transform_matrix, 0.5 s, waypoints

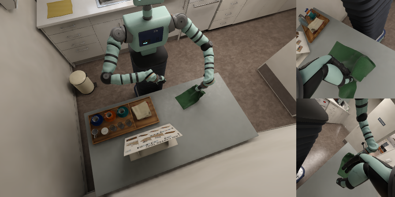R 329 -8 1086, 0 0 -100, 0 100 0, 25, tips 13 20 104, 18 57 105, 3 58 105. L 445 349 933, 0 44 -90, 0 90 44, 0, tips 13 -29 105, 18 -41 105, 7 -41 106. Base. Camera 838 -266 2066, -38 11 -92, 32 95 -2
right matrix: -1.000 -0.001 0.004 0.329 -0.001 1.000 0.004 -0.008 -0.004 0.004 -1.000 1.086; gripper: 0.025; thumb: 0.013 0.020 0.104; index: 0.018 0.057 0.105; middle: 0.003 0.058 0.105
left matrix: -1.000 0.001 0.001 0.445 0.002 0.896 0.444 0.349 -0.001 0.444 -0.896 0.933; gripper: 0.000; thumb: 0.013 -0.029 0.105; index: 0.018 -0.041 0.105; middle: 0.007 -0.041 0.106
base: 0.000 0.000 0.000

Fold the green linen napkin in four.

right matrix: -1.000 -0.001 0.004 0.329 -0.001 1.000 0.003 -0.008 -0.004 0.003 -1.000 1.086; thumb: 0.012 0.020 0.105; middle: 0.003 0.058 0.106
left matrix: -1.000 -0.002 0.003 0.444 0.000 0.885 0.466 0.350 -0.004 0.466 -0.885 0.941; thumb: 0.016 -0.057 0.092; index: 0.015 -0.022 0.095; middle: 0.004 -0.031 0.100
